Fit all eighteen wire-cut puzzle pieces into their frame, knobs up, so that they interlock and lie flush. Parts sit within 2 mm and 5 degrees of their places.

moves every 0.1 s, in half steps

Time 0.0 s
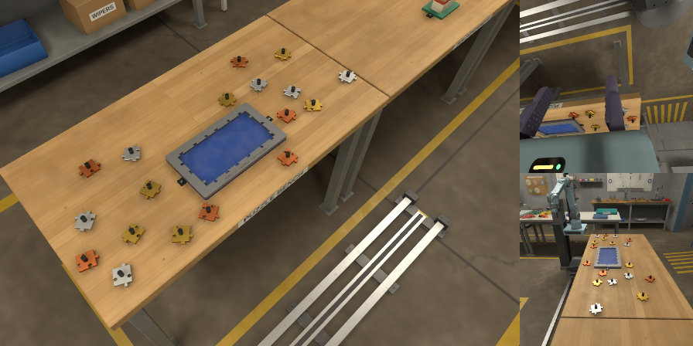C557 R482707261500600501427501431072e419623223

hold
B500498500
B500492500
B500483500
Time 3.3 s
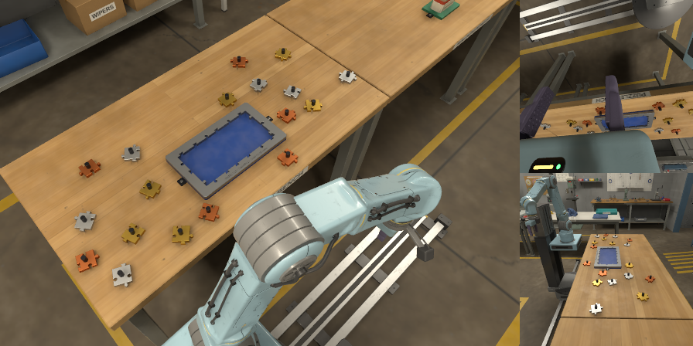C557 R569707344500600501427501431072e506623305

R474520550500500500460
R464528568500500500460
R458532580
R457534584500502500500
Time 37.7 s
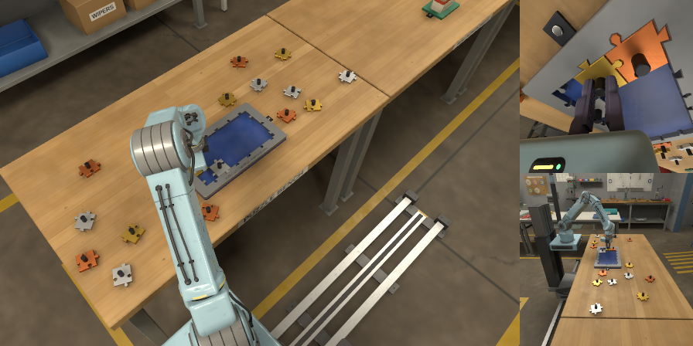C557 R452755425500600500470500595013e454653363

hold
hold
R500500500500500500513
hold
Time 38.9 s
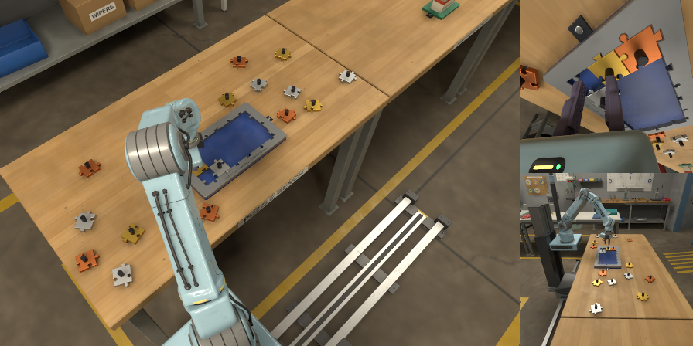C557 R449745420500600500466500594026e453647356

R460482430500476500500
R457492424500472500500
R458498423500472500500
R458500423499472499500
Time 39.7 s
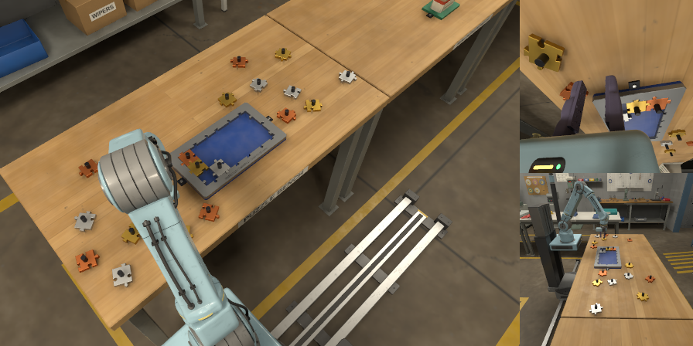C557 R431743387500600500431500572026e451634335

R458500423500472500500
R457498424500472500500
R457498424499472499500
R458500423500472500500
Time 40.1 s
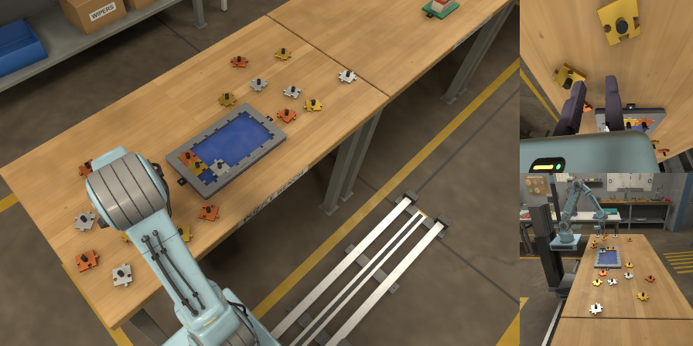C557 R422743370500600500417500556026e449630326

R458500423500472500500
R460500424500472500500
R457500424499474501500
R457502424499476501500
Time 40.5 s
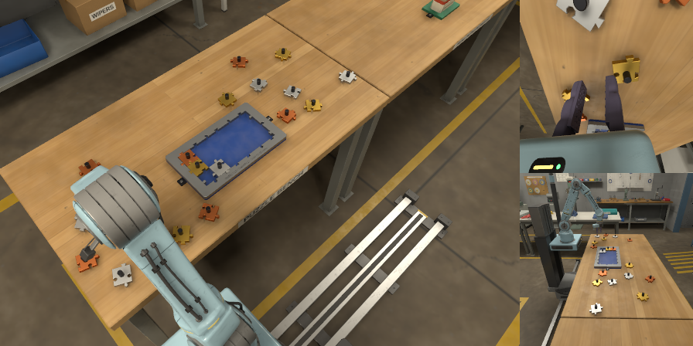C557 R413743353499600500407499537026e448628318

R461506428499480499500
R465512438
R475514454500496500500
R486516472
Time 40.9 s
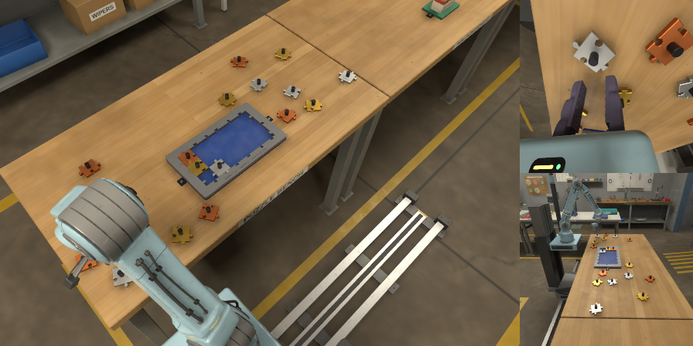C557 R406745340500600500404500528026e444629313

R494512489
R497506497
hold
hold
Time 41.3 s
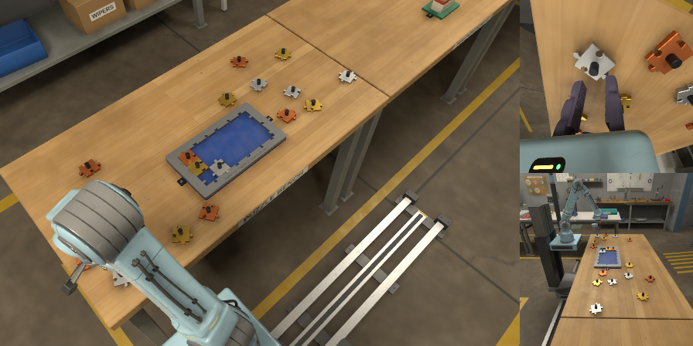C557 R405747338500600500404500528026e443629313

R507506501
R511512500
R511522500
R510532498
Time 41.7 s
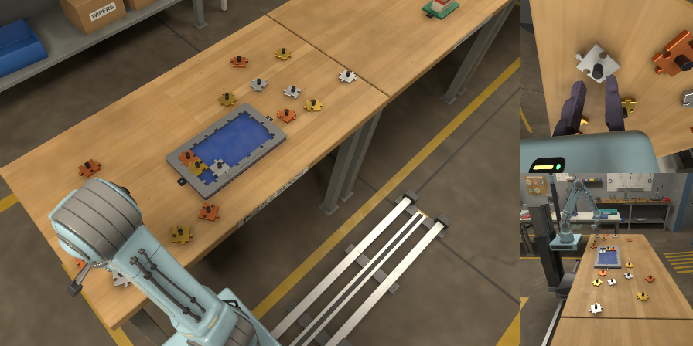C557 R407751338500600500404500528026e442630314

R507536499
R504534499
R504524499
R506514500
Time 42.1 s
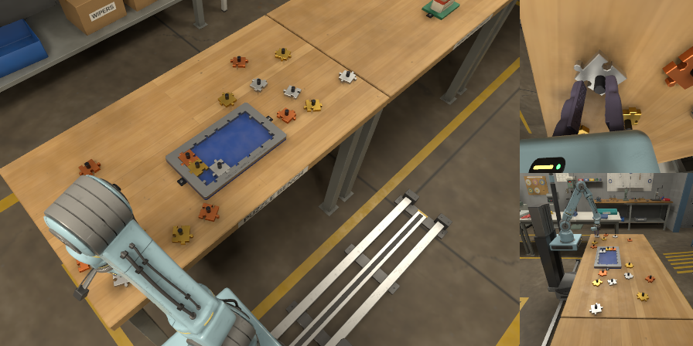C557 R408757338500600500404500528026e437633317

R504506499
hold
hold
R500500500500500500474
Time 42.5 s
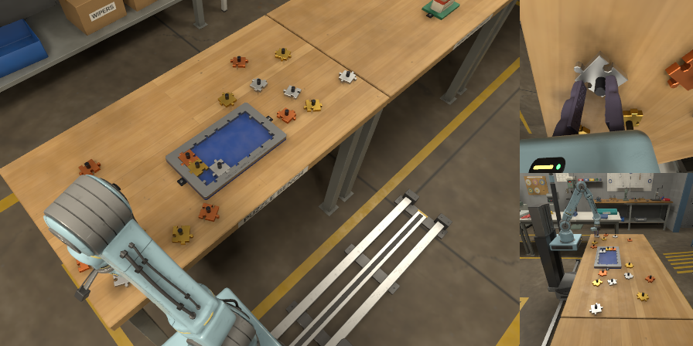C557 R408757338500600500404500528026e436633318

hold
hold
hold
hold
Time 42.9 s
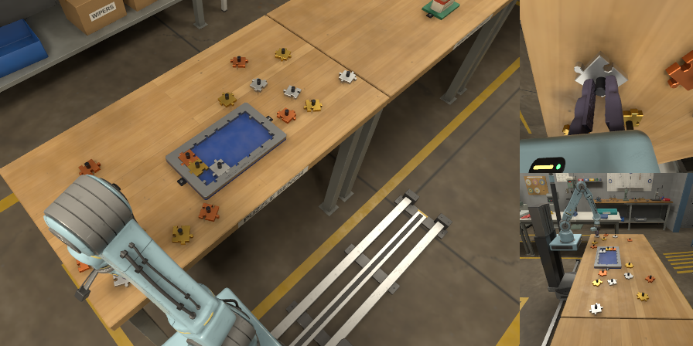C557 R409757338500600500404500528013e436633318

hold
R500496500
R500484500
R501466504
R512444520500498500500
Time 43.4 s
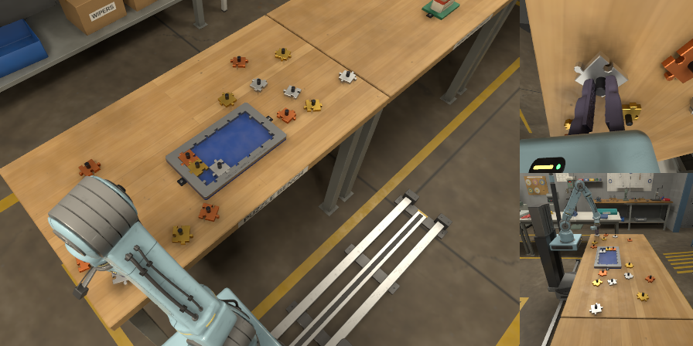C557 R409752338500600500404500528013e439632316

R526428539500494500500
R543444562500490500500
R553468580500486500500
R557486587500484500500
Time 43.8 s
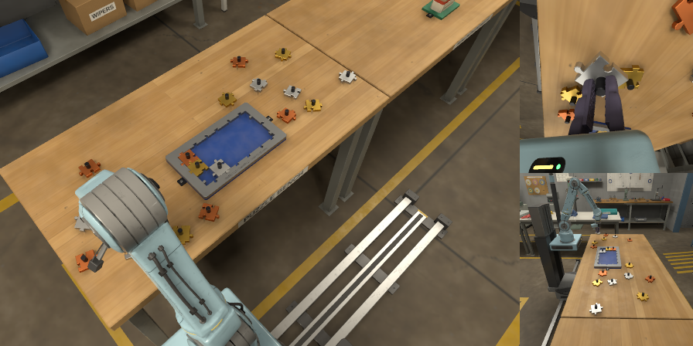C557 R419742353500600500402500519013e451627317

R560494590500484500500
R559500588500484500500
R560502590500484500500e525512552
R560500587500484500500e527512552
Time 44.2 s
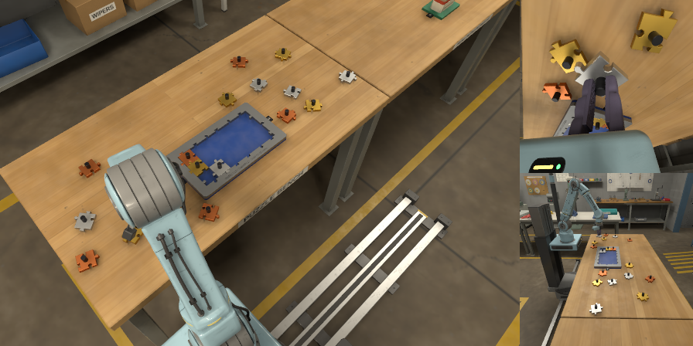C557 R432742373499600500400499507013e457629327

R560498587500484500500
R559500588501486499500
R559500586501486499500
R560500587500484500500
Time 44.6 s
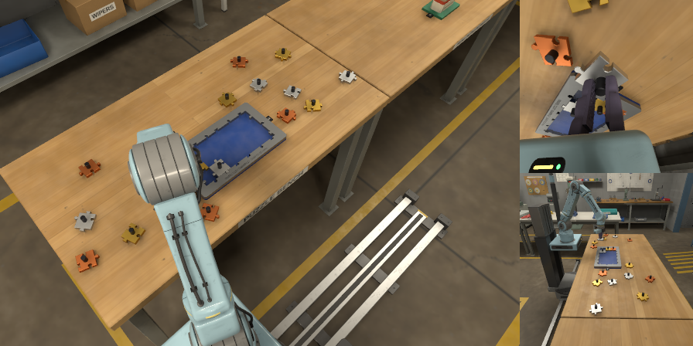C557 R445742392500600500400500495013e462632338

R560500587500484500500
R557504587500486500500
R553512580501488501500
R543524562501492501500
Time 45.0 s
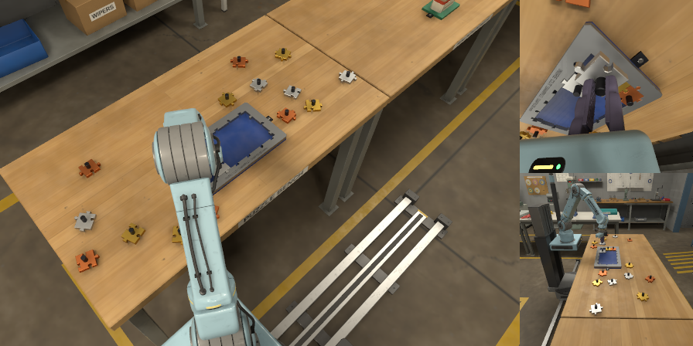C557 R457744410499600500401499484013e468638350

R529532542
R512530520501500499500
R504522504
R501510499
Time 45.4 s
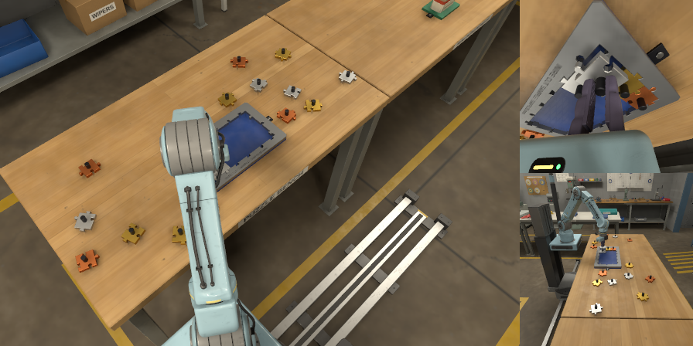C557 R459750414500600500401500484013e470643357

hold
hold
R500500500
R500502500500498500500
R500506497
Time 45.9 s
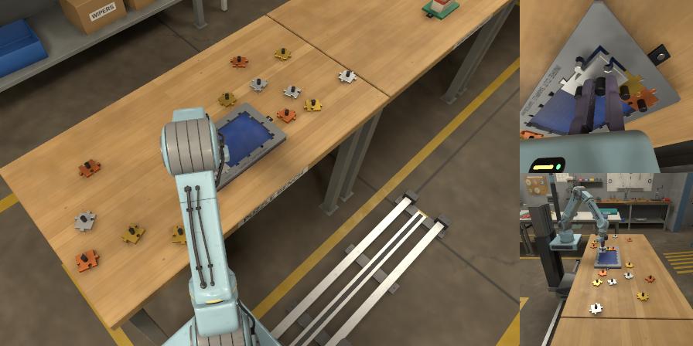C557 R459751414500600500401500483013e470644357

R500508497500498500500
R501508499
R501508499
R500510500
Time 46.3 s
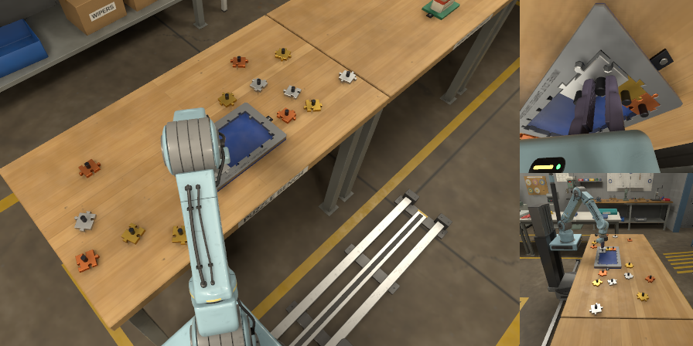C557 R460753414500600500402500483013e470644358

R500510500
R500510500
R500508500
R500506500
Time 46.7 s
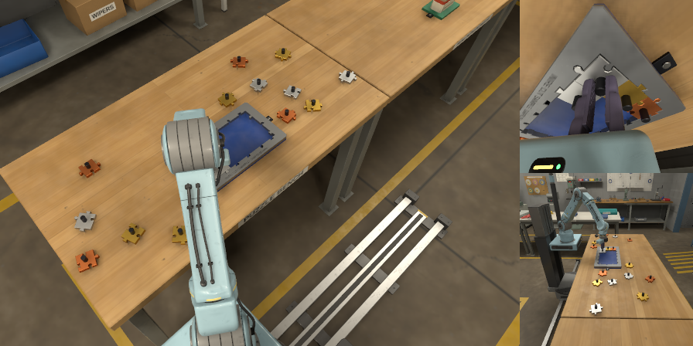C557 R460755414500600500402500483013e469646359

R500504500
hold
hold
R500498500
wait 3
R500500500500500500513
hold
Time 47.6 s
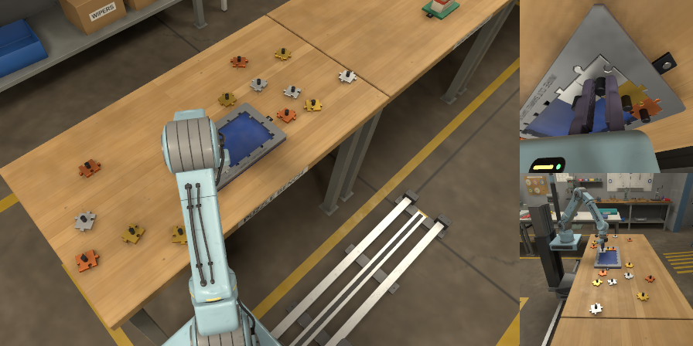C557 R460755414500600500402500483015e469646359

hold
hold
R500496500
R497484500
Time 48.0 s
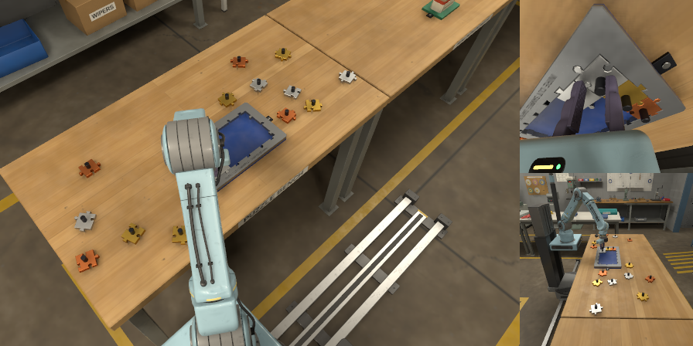C557 R460755414500600500402500483026e469646359

R487466496
R469448486
R446446478
R425464468
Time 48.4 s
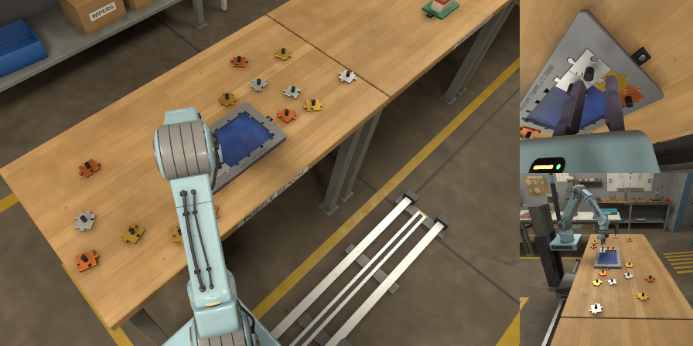C557 R453745411500600500402500483026e467641353

R411484463
R405494460
R405498460
R405500460
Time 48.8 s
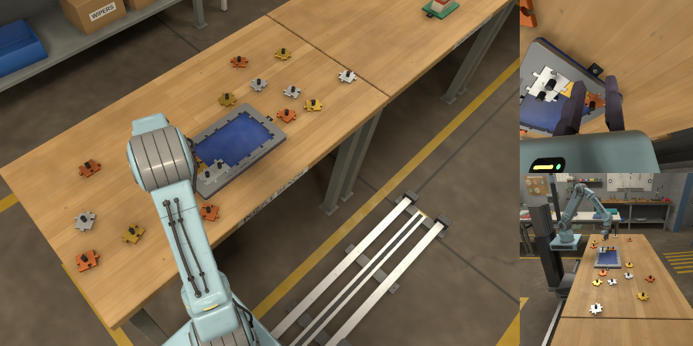C557 R433743402500600500402500483026e457639347

R402500460
R403500461
R405500460
R408502460
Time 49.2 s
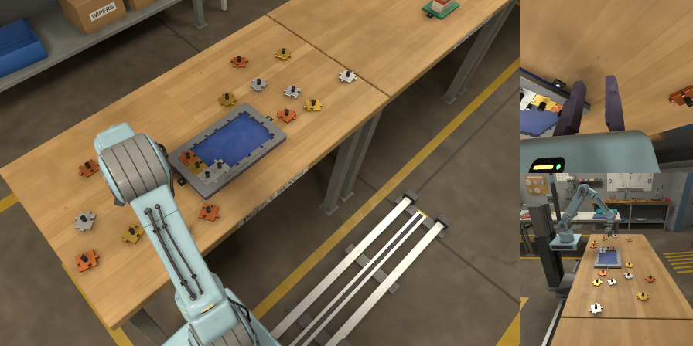C557 R412743393500600500402500483026e446640343

R405502460500498500500
R405500460
R408500460
R408504460
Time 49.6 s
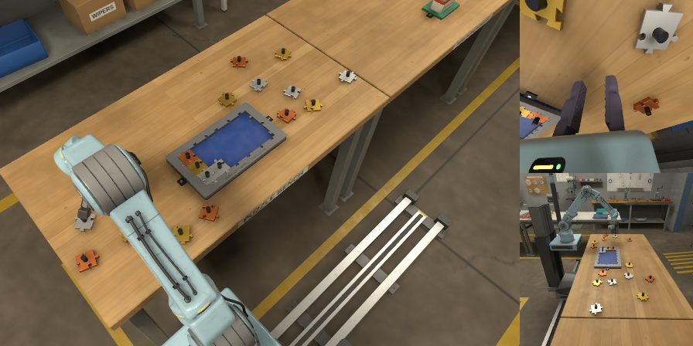C557 R391743384500600500402500482026e435643339

R416506466
R430512471
R449514478
R470516488
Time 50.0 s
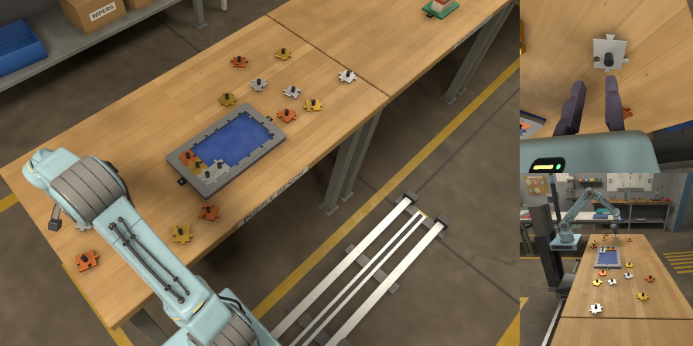C557 R376745378500600500402500482026e426648336

R486512494
R496508499
hold
hold
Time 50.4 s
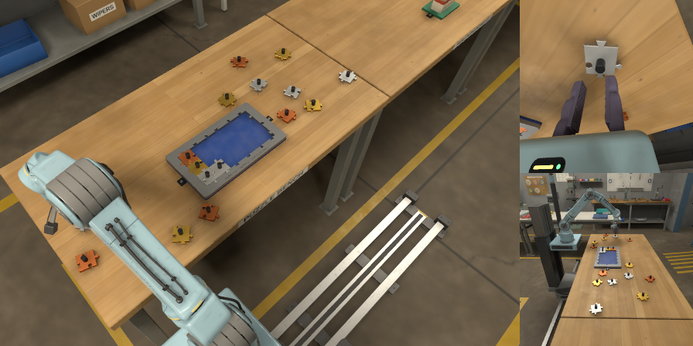C557 R374747377500600500402500482026e425649336

R499506499
R497516497
R497526497
R501530499
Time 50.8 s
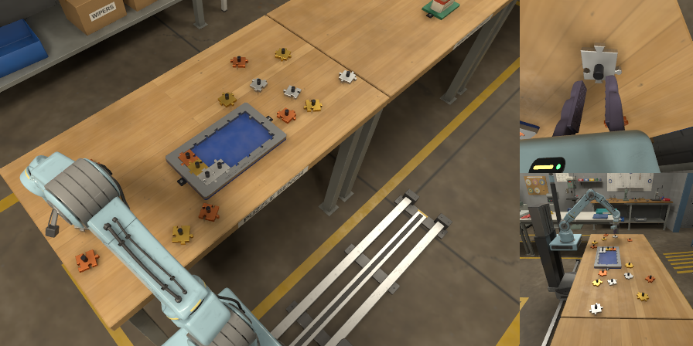C557 R373751377500600500402500482026e423650337

R503532500
R504530501
R504522501
R506514500
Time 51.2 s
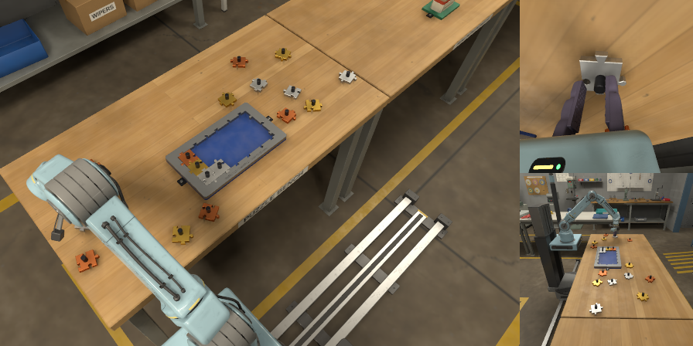C557 R374757377500600500402500482026e422653339

hold
hold
hold
R500500500500500500474
hold
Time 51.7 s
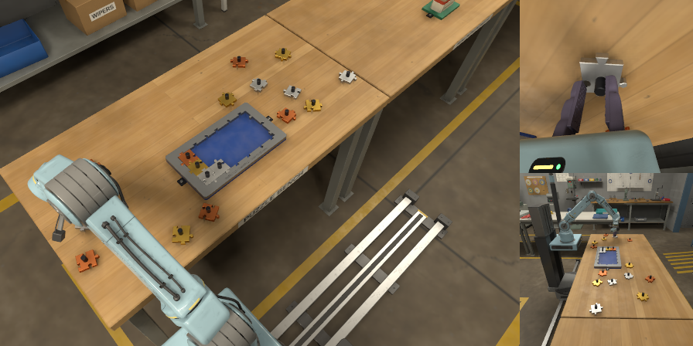C557 R374757377500600500402500482026e422653339

hold
hold
hold
hold
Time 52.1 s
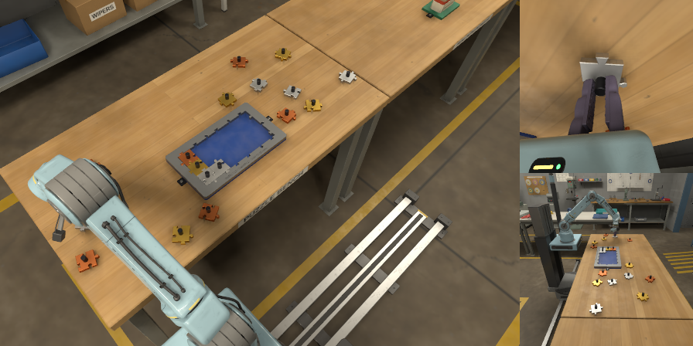C557 R375757377500600500402500482013e422653339

R500492500
R500478500
R510456507
R527434515500496500500
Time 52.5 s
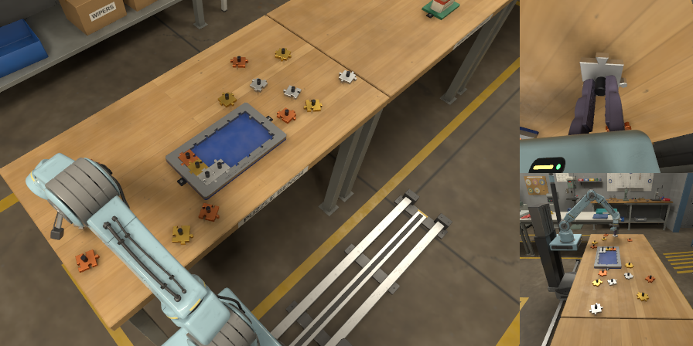C557 R375752377500600500402500482013e424650338

R548436525500490500500
R568454533500484500500
R582476542500480500500
R587488543500478500500
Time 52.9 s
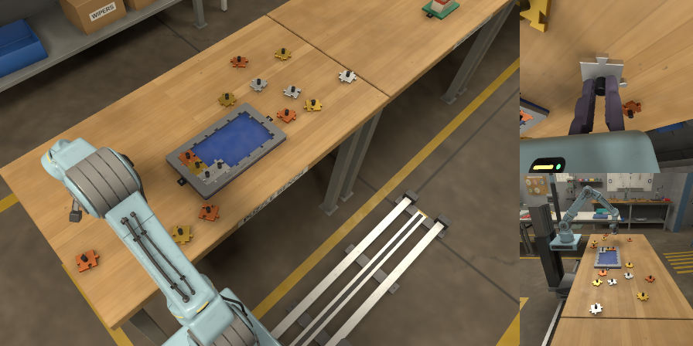C557 R389742384500600500404500471013e435643339

R587496543500478500500
R587498543500478500500e555490526
R588500544500478500500e555492526
R587498543500480500500e551494525
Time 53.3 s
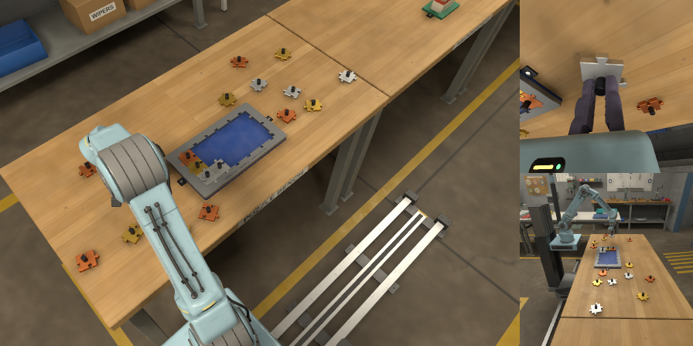C557 R409742394499600500411499455013e447641345

R585498542500480500500
R588498544501478499500
R587498543501478499500
R585498542500478500500
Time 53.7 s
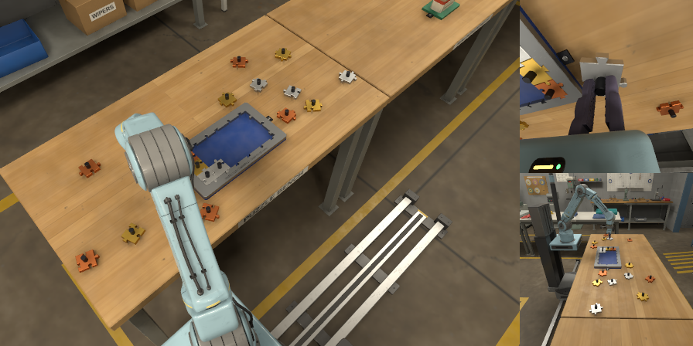C557 R428742404500600500419500441013e458640349

R587498543500478500500
R588500544500478500500
R587500543500478500500
R588498544500478500500
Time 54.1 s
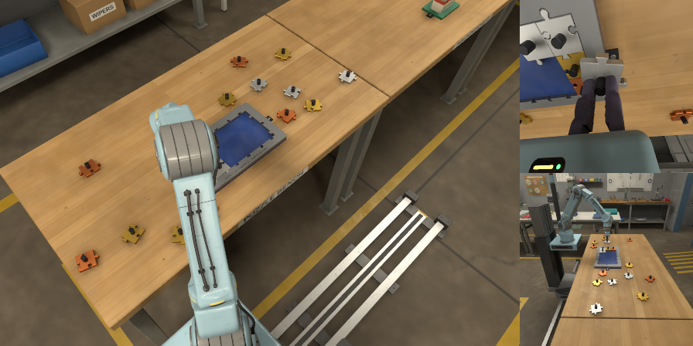C557 R447742413500600500431500428013e469641354

R587498543500478500500
R587500543500478500500
R585504542500480500500
R585508542500484500500
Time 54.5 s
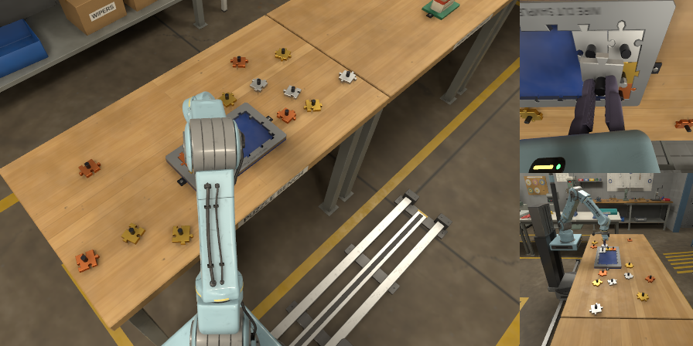C557 R466742423500600500444500417013e480645359

R574518536501488501500
R554530525
R530532515
R510526504
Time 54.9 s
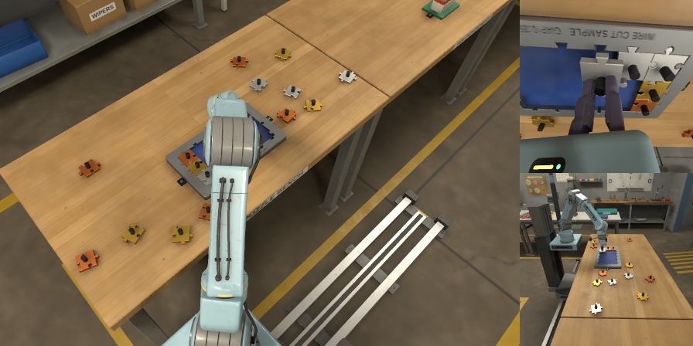C557 R478748429499600500448500414013e487650365

R501516499
hold
hold
hold
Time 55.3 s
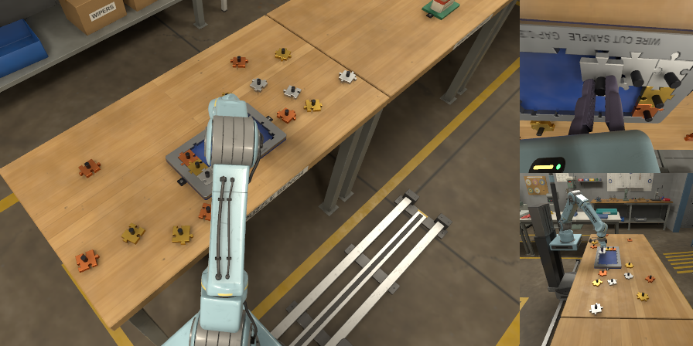C557 R478750429500600500448500414013e487651365

R500500503500498500500
R500504503
R500506503
R501506501
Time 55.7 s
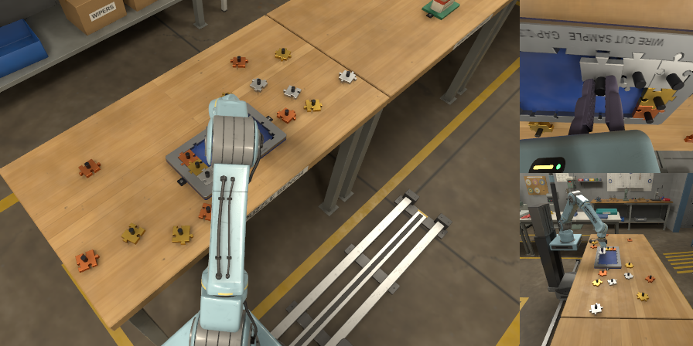C557 R478752430500600500449500414013e487651366

R500508500
R500508500
R500508500
R500508500
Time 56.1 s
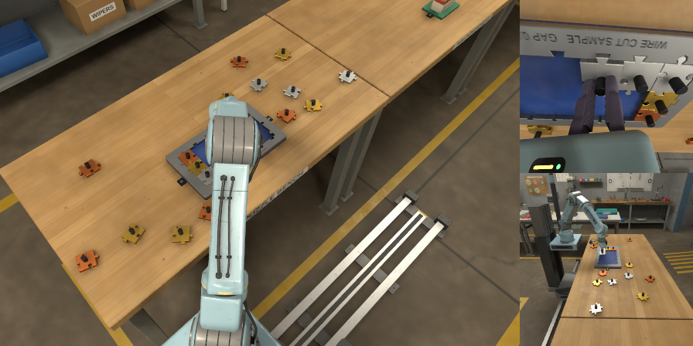C557 R478754430500600500449500414013e487652367

R500508500
R500508500
R500506500
R500502500
hold
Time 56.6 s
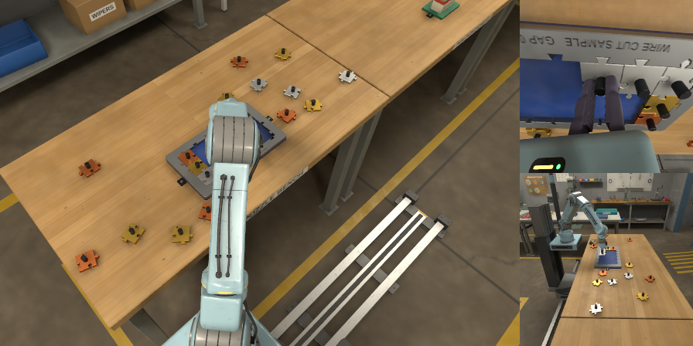C557 R478755430500600500449500414013e487653368

hold
R500498500
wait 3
R500500500500500500513
hold
hold
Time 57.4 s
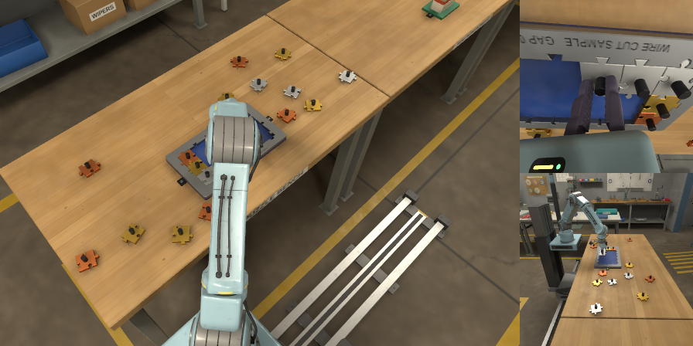C557 R478755429500600500449500414022e487653368

hold
R500496500
R499484499
R490466496500498500500
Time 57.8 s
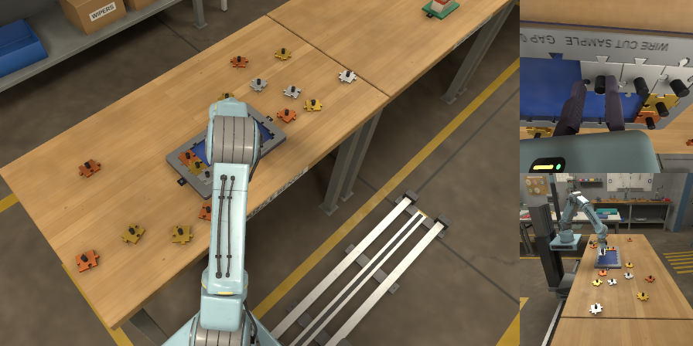C557 R478754429500600500449500414026e487652367

R470450496
R445448496500496500500
R422466494500490500500
R408482494499486499500
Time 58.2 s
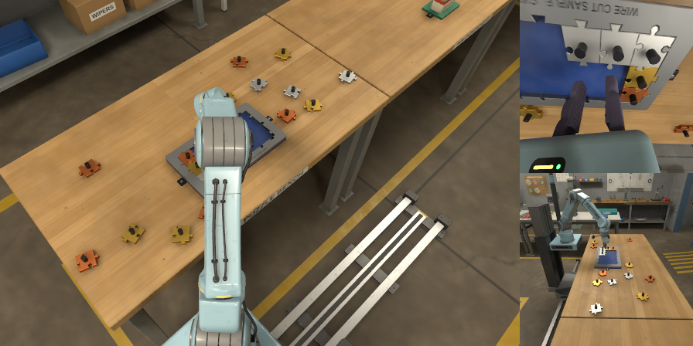C557 R467744428499600500453500412026e481648363

R402494494499486499500
R400500494500488500500
R400502494500486500500
R400500494500486500500
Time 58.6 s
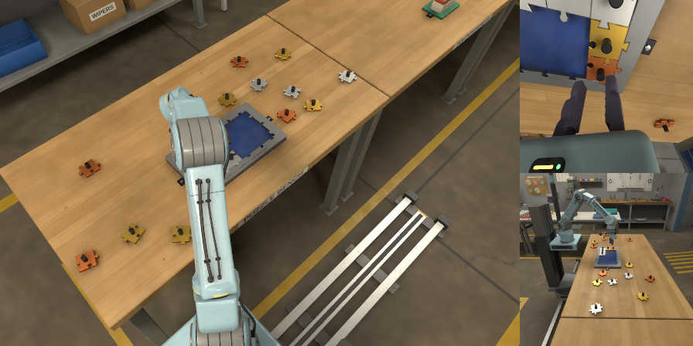C557 R445743427500600500462500407026e471649364

R401500493500486500500
R401500493500486500500
R400500494500486500500
R402500494501488501500
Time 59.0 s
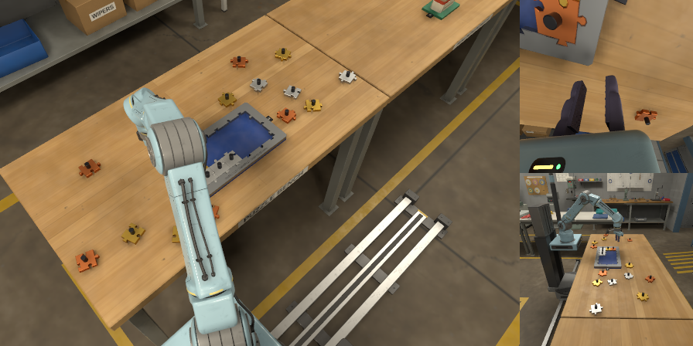C557 R423743425500600500472500404026e459653365

R402502494501488501500
R402500494500486500500
R402500494500486500500
R402500494500486500500
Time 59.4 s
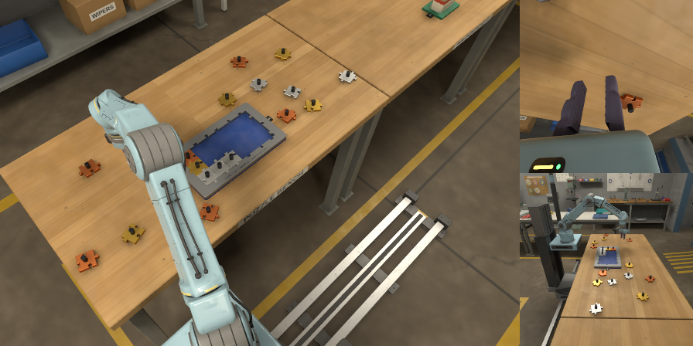C557 R401743423500600500482500402026e447659366

R402502494500486500500
R402502494500488500500
R405504494500490500500
R414508494501492501500
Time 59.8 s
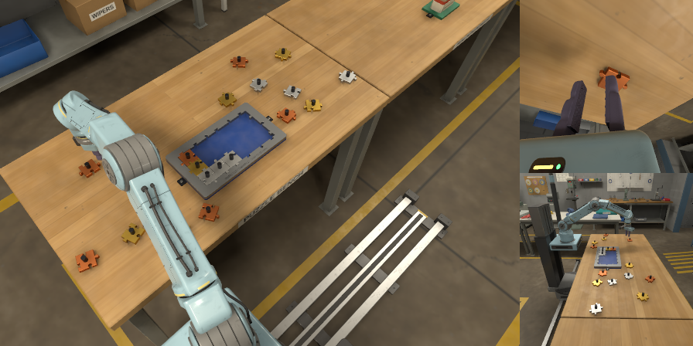C557 R380743422500600500492500400026e433670366

R429512495
R448514496
R470516499
R486514500
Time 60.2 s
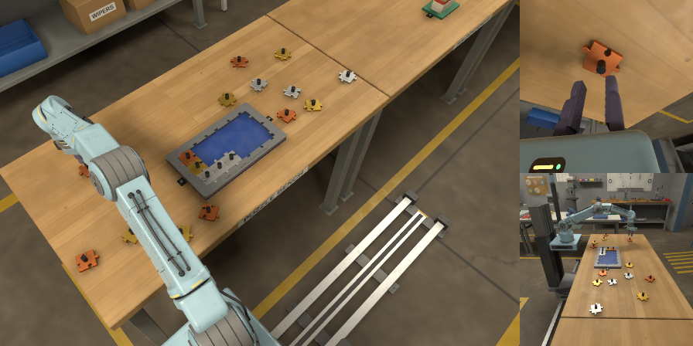C557 R368746421500600500494500400026e425678366

hold
hold
hold
R501506499
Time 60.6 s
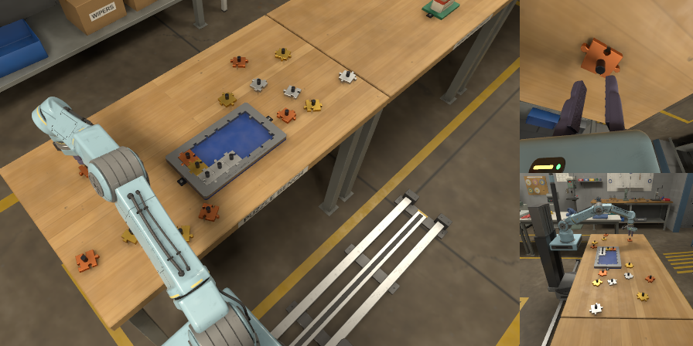C557 R367747421500600500493500400026e425679366

R501516496
R501524496
R501530496
R500530500
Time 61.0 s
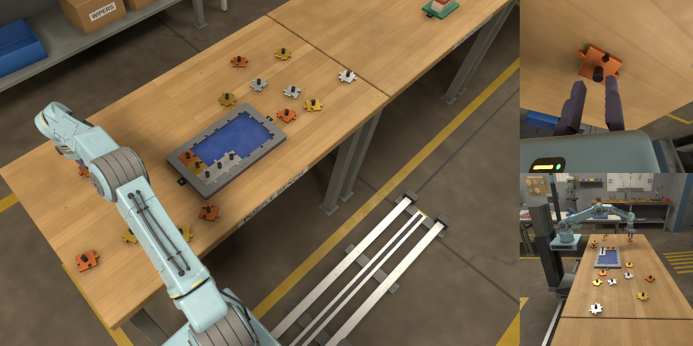C557 R368752420500600500494500400026e425680366

R500528503
R500520506
R501512504499498499474
R501506504
